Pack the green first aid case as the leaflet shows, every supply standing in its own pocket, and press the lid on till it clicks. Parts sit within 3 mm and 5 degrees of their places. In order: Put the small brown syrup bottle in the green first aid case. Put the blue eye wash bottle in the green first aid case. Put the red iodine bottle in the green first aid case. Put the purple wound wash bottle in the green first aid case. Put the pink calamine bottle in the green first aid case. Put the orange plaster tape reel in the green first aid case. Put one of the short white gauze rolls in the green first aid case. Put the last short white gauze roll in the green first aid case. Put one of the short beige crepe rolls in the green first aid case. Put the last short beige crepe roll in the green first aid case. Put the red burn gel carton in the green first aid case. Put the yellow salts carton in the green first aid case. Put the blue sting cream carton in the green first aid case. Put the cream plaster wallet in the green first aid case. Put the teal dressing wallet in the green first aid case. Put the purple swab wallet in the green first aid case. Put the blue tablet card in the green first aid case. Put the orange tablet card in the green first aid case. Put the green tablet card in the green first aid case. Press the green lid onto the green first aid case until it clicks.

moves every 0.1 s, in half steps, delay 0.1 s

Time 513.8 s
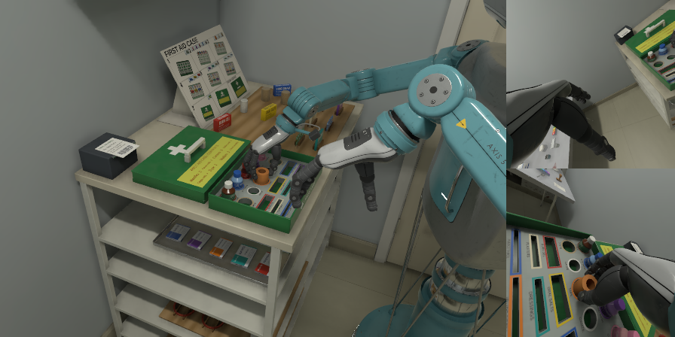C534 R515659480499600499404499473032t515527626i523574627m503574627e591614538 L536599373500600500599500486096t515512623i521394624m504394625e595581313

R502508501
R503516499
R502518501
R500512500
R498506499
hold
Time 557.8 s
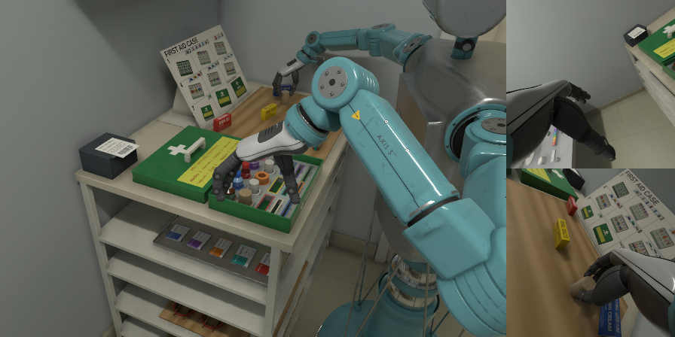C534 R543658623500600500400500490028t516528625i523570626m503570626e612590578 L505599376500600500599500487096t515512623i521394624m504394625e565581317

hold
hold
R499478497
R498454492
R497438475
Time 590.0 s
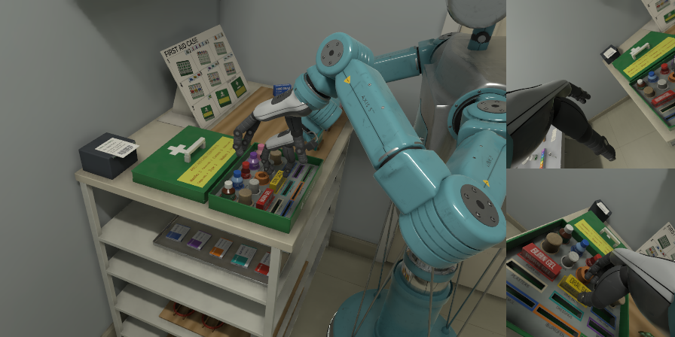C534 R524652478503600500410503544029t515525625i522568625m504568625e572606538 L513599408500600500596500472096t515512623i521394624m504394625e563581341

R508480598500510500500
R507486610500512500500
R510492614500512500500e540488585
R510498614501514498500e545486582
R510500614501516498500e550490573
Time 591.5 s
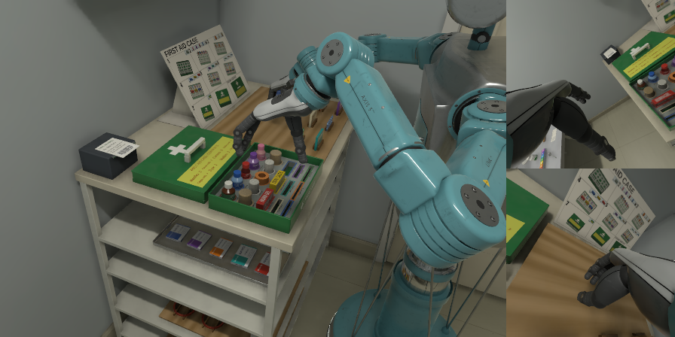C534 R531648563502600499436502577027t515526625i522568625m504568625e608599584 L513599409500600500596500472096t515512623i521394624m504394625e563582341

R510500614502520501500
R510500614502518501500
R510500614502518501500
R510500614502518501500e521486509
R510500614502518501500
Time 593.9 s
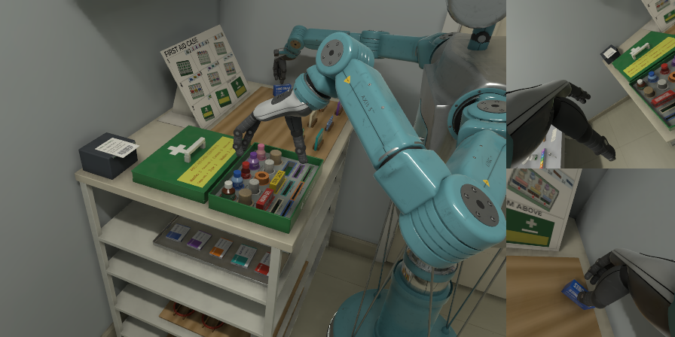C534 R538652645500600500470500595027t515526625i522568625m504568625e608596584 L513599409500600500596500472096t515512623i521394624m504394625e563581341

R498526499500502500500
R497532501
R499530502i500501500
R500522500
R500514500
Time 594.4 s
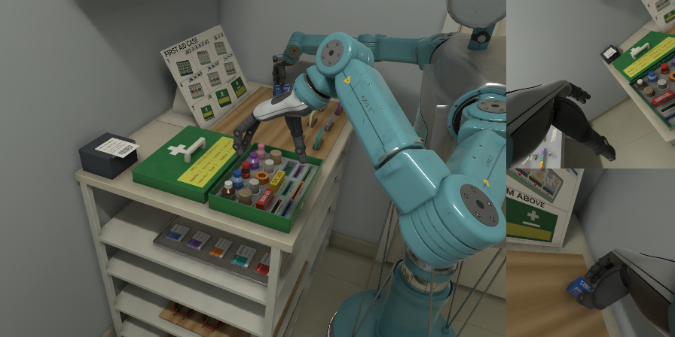C534 R537658645500600500471500596032t515523625i521570625m504570625e606599582 L513599408500600500596500472096t515512623i521394624m504394625e563581341

R502506501
hold
hold
Rt501507500i500497500m500497501
Rt500507500i502496500m500495500
Rt500507500
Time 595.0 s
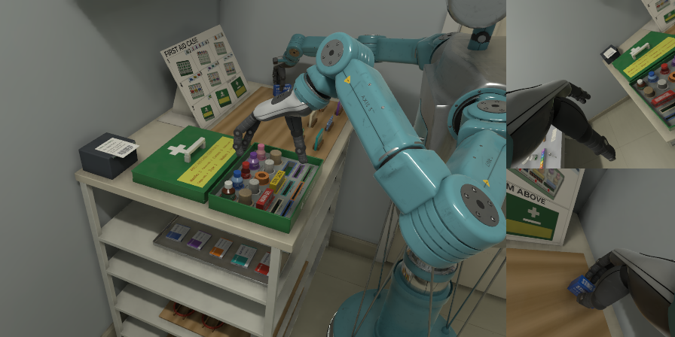C534 R537659645500600500471500596031t515524625i521570626m504570625e606599582 L513599408500600500596500472096t515512623i521394624m504394625e563581341

Rt500508500i501496500m500494499
Rt501508500i500496500m500494499
Rt501509499i499496500m500494499
Rt501511497i499495499m500493497
Rt500511497i499494498
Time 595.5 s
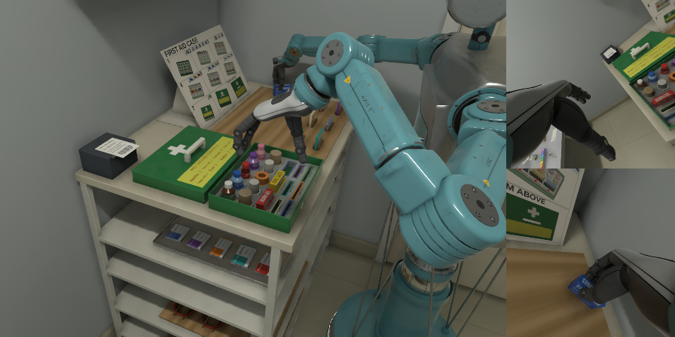C534 R537659645500600500471500596016t516533625i522565626m504563625e606599582 L513599408500600500596500472096t515512623i521394624m504394625e563581341

Rt499511497
Ri500495499m500495498
Rt498512497
hold
hold
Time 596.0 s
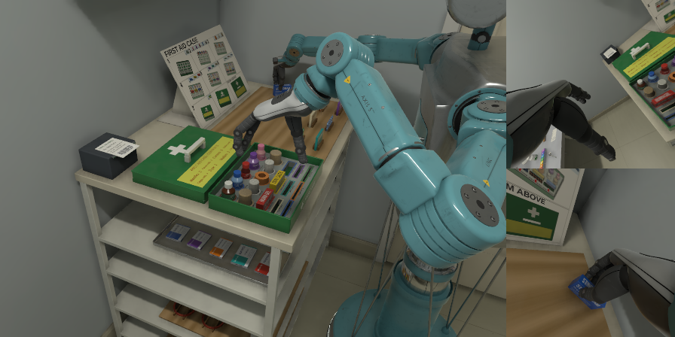C534 R537659645500600500471500596016t515533625i522564626m504563625e606599582 L513599408500600500596500472096t515512623i521394624m504394625e563581341

R499480497
R499458490e519476515
R499444473500498500500
R498442448500496500500
R498450422500492500500
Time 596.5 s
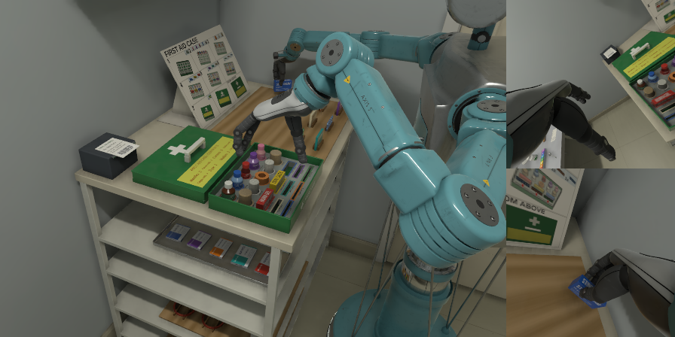C534 R537650641500600500470500595016t514533625i522564626m504563625e612595586 L513599409500600500596500472096t515512623i521394624m504394625e563581341

R497462402500488500500
R497476391498486499500
R495486387498484499500
R495494387498484499500e514496504
R495500387498482499500e508496503
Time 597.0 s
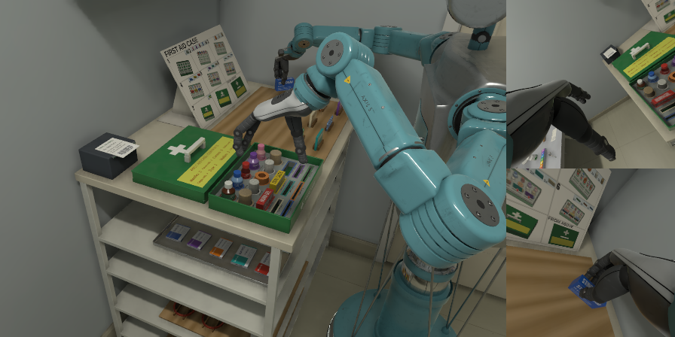C534 R536643617499600501460499592016t514533625i522564626m504563625e620593589 L513599408500600500596500472096t515512623i521394624m504394625e563581341

R495500387498480499500
R494500384498478499500
R494500384498478499500
R493500386500478500500
R495502387500478500500
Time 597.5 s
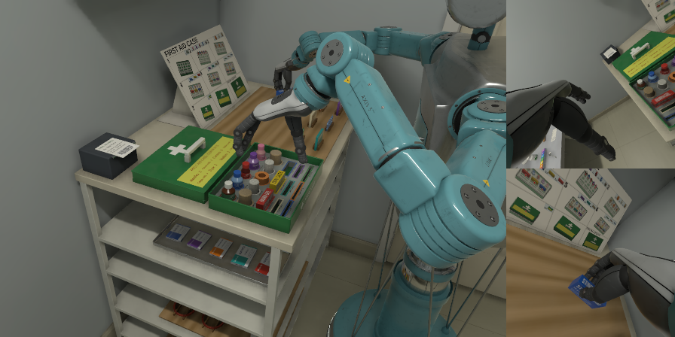C534 R535643587499600501445499583016t514533625i522564626m504563625e620594589 L513599408500600500596500472096t515512623i521394624m504394625e563581341

R495502387498476499500e467506488
R495500387498476499500e462504485
R496498388498478499500e455508481
R496500388500478500500e451514476
R495500387500478500500e447514471
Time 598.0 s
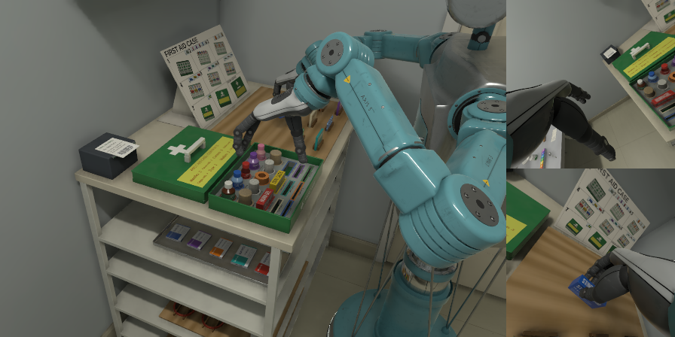C534 R534643558499600501429499570016t514533625i522564626m504563625e611597585 L513599409500600500596500472096t515512623i521394624m504394625e563582341

R495500387500478500500e443514463
R496500388498480499500e441514459
R496502388498480499500e438514452
R495500387500482500500e438514445
R495500387499484502500e438512438
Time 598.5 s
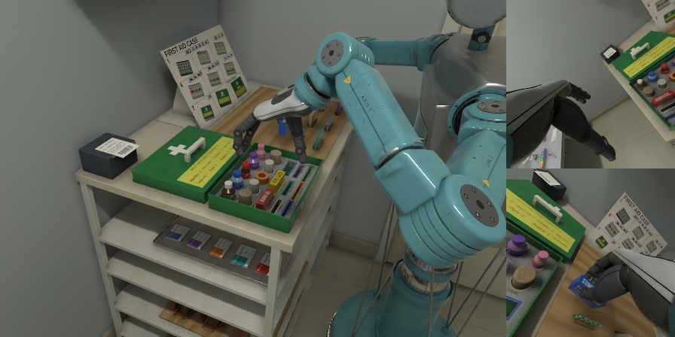C534 R533643528499600501416499555016t514533625i522564626m504563625e595600575 L513599408500600500596500472096t515512623i521394624m504394625e563582341

R495504390499484502500
R495512397498486499500
R496522407498488499500
R498534430500492500500
R499540457
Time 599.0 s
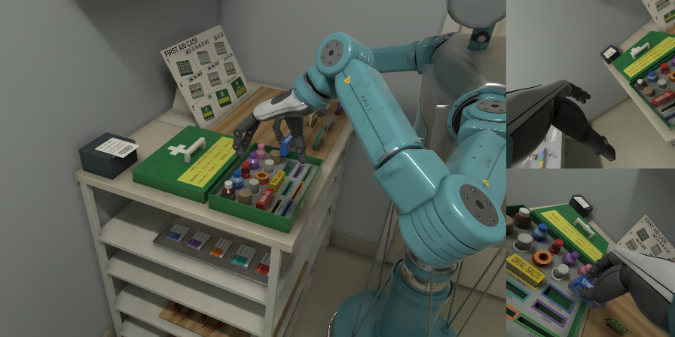C534 R532645500499600500410499543016t514533625i522564626m504563625e581605558 L513599408500600500596500472096t515512623i521394624m504394625e563582341

R499536480
R499526494e501506496
R500514500
hold
hold
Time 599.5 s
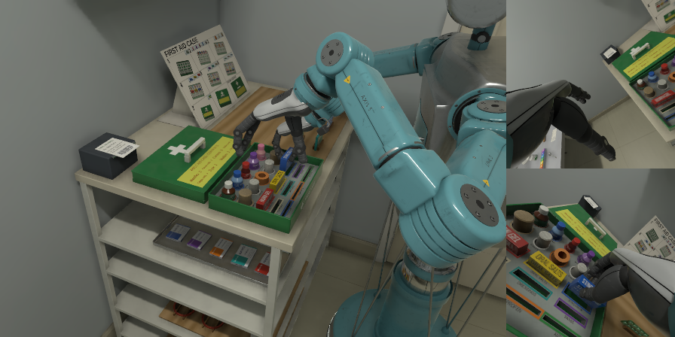C534 R532653494499600500409499542016t514533625i522564626m504563625e579608553 L513599409500600500596500472096t515512623i521394624m504394625e563581341

hold
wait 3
R504502498498496496500
R508504495496494495500
R507510497
R503516499498498499500
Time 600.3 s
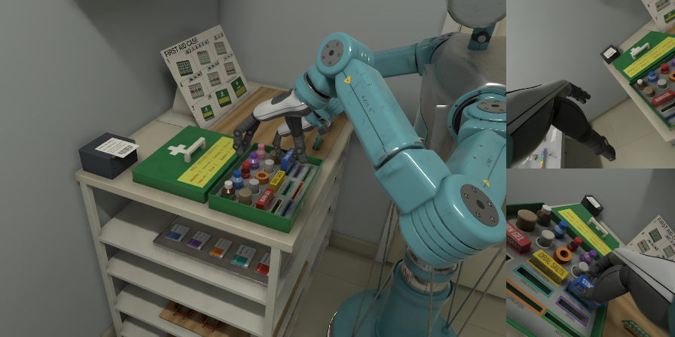C534 R533654493501600498408501540016t514533625i522564626m504563625e580609554 L513599409500600500596500472096t515512623i521394624m504394625e563581341

R500522500
R500522500
R500518500
R500512500
R500506500
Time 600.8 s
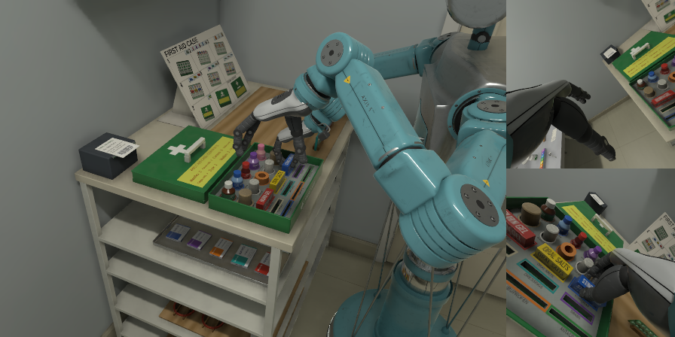C534 R533658493501600498408502539016t514533625i522564626m504563625e581611554 L513599408500600500596500472096t515512623i521394624m504394625e563581341

hold
hold
R500502500t500509498i500496499m500496498
Rt500503500i500499500m500499500
Rt500499500i500501500m500501500
Rt500499500i500502500m500501500
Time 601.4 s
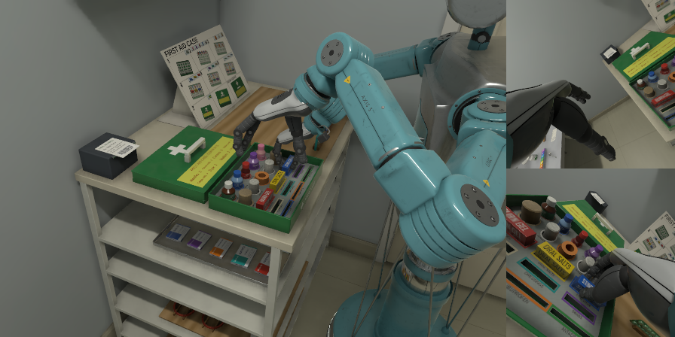C534 R533660493501600498408502539017t514533626i522564626m503564625e581612553 L513599409500600500596500472096t515512623i521394624m504394625e563581341

R500498500t500498500i500502500m500502500
R500494500t500498500i500503500m500502500
R500480500t500494499i500505500m500505500
R499462502t500493499i499503500
R503446507t501495499i499500500m501502500
R506438513502500501500t501498499m501499500e493464515
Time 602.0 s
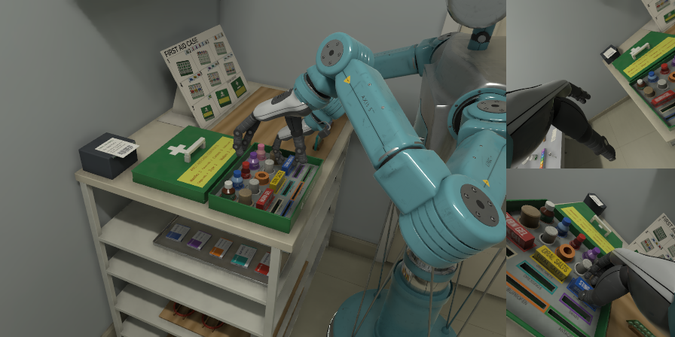C534 R533655493501600498408502539027t514527625i522570626m503569625e581610554 L513599408500600500596500472096t515512623i521394624m504394625e563581341

R514446530
R519462544503500502500t500501500
R520480542
R515492531
R508498517
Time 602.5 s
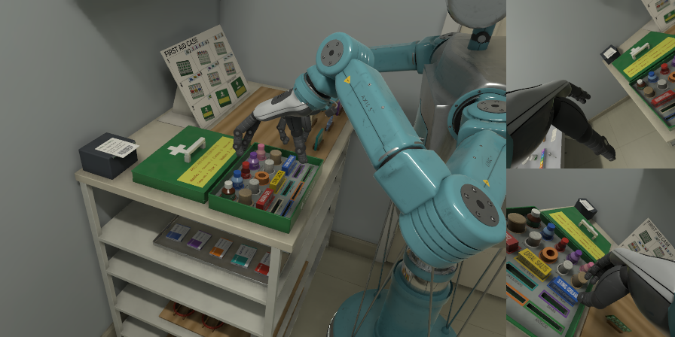C534 R537644501499600500408500539028t515526625i521568626m504568625e583604561 L513599409500600500596500472096t515512623i521394624m504394625e563582341

hold
hold
hold
B498504500
B490513500
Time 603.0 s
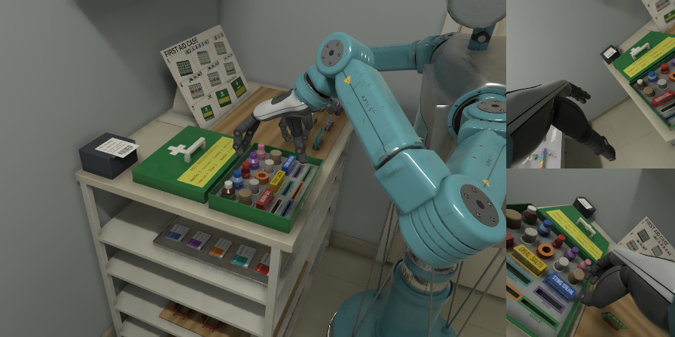C534 R538643503500600500408500539028t515526625i521568626m504568625e585604562 L513599408500600500596500472096t515512623i521394624m504394625e563582340

B480525501
R504498493 B473535501
B470539501
B471537501
B477529500
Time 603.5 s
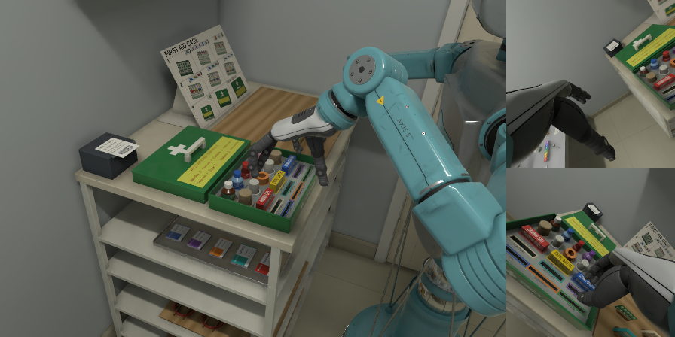C534 R545643484500600500408500539027t515526625i521568626m504568625e591604546 L520599388500600500596500473096t515512623i521394624m504394625e570581324

B487517500
hold
hold
hold
hold
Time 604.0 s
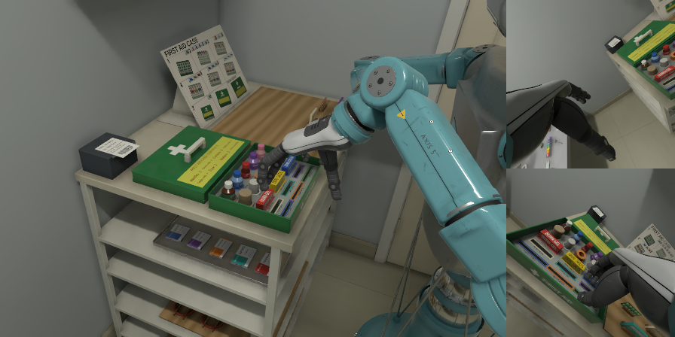C534 R548644477500600500408500539027t515526625i521568626m504568625e595604536 L523599382500600500596500472096t515512623i521394624m504394625e574582314

hold
hold
hold
hold
hold
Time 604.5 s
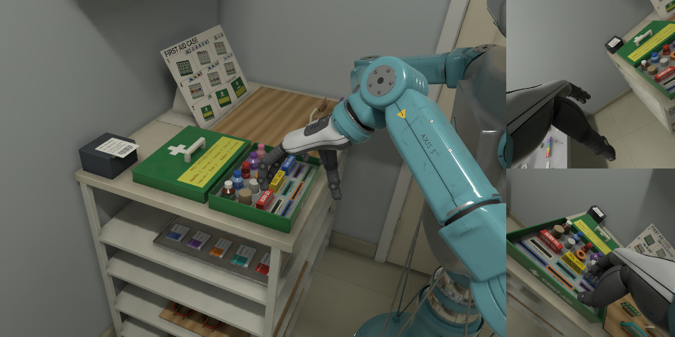C534 R548644477500600500408500539027t515526625i521568626m504568625e595604536 L523599382500600500596500473096t515512623i521394624m504394625e574582314

R502494518t500504500i500496500m500496500
R507488540t500505499i500495499m500499500
R511490567t500503500m500498500
R514496585t500503499i500497499
R517502599t501506498i500496499m500497499
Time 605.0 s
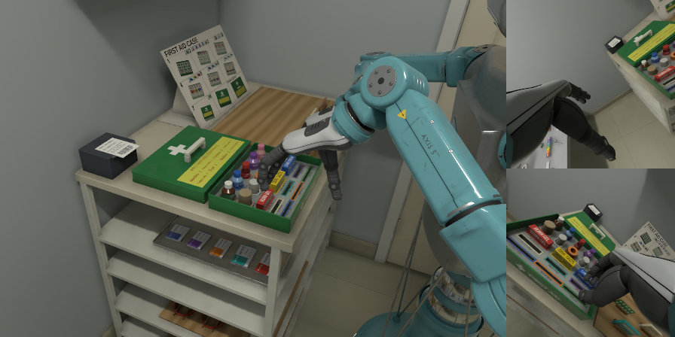C534 R550642487500600500408500539020t515530624i521564625m504566625e600602543 L523599381500600500596500473096t515512623i521394624m504394625e574582314

R517504606500502500500t500501500i499500500m500499500e590478570
R517506609t500503500i500498500m500499500e596474562
R519506610t499497501i500502501e599476553
R519506610e599478543
R517508609i500502500e593474534
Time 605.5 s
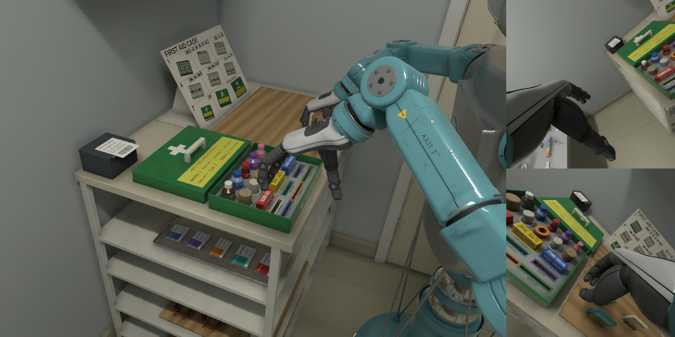C534 R555643518500600500408500539017t515531624i521563625m504564625e629596562 L523599382500600500596500472096t515512623i521394624m504394625e574581314

R516508611500502500500t500498500
R517508609
R517506609
R517506609
R519508610500502500500
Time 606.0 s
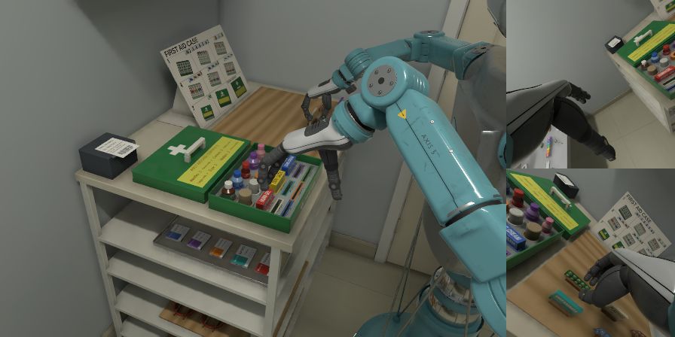C534 R559645544500600500408500540020t515530624i521564625m504564625e646591566 L523599381500600500596500473096t515512623i521394624m504394625e574582314

R517508609
R517508606
R515510598
R513510582
R511510564
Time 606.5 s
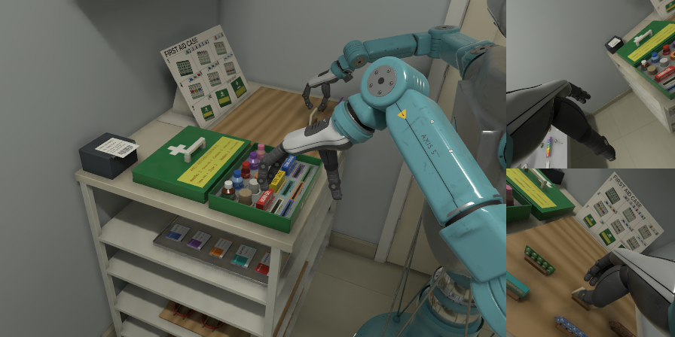C534 R563647571500600499409500541020t515530624i521564625m504564625e657587566 L523599381500600500596500473096t515512623i521394624m504394625e574582314

R507512540
R503512521
R502508508
hold
hold
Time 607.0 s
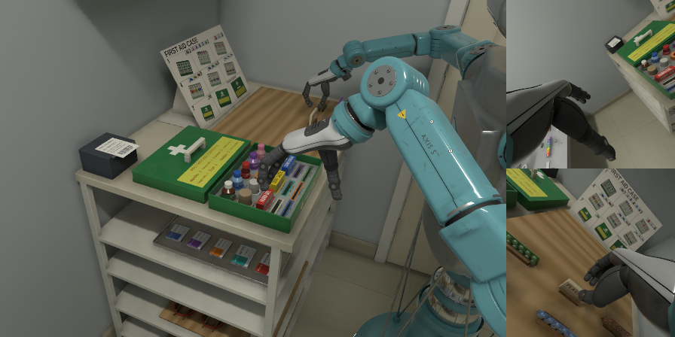C534 R564650579500600500409500541020t515530624i521564625m504564625e658587566 L523599381500600500596500473096t515512623i521394624m504394625e574582314

hold
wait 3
R498516499500502500500
R498532499
R498536499
R499528502
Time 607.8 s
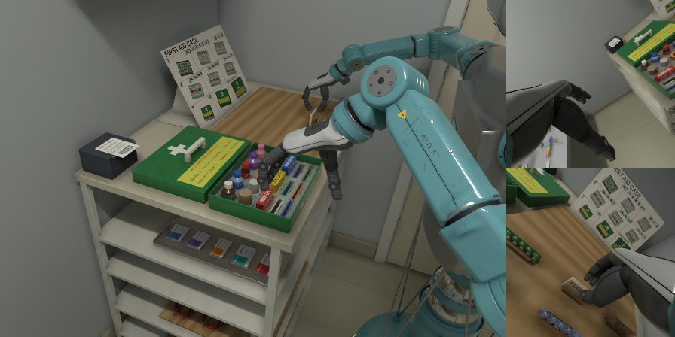C534 R564654579500600500409500541020t515530624i521564625m504564625e657588566 L523599382500600500596500473096t515512623i521394624m504394625e574582314

R500516500
hold
hold
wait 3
R501500503
hold
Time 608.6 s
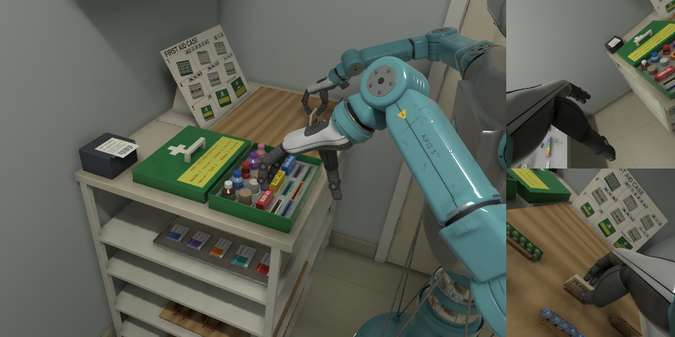C534 R564657579500600500409500542020t515530624i521564625m504564625e657589566 L523599381500600500596500473096t515512623i521394624m504394625e574582314

hold
hold
Rt500504501i501497500m500495499
hold
Rt500505500i501496500m500495499
Rt501507499i500496499m500495498
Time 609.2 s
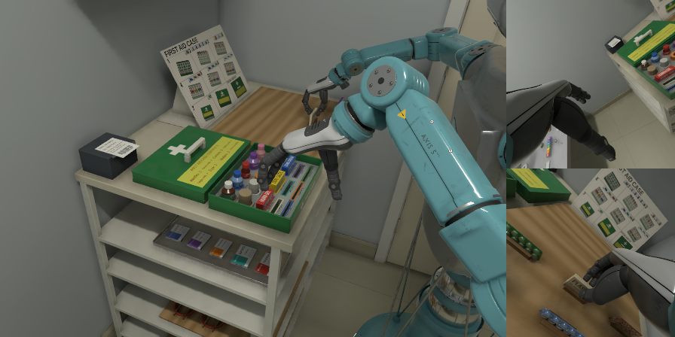C534 R564657579500600500409500542014t515532625i522561625m504560624e657589566 L523599381500600500596500473096t515512623i521394624m504394625e574582314

Rt501508498i499495499m500495498
Rt501508498i499495498m500495498
Rt501508499i499496499m500496499
Rt500508498i500495498m500496498
Rt500509498m500495498
Rt500510497
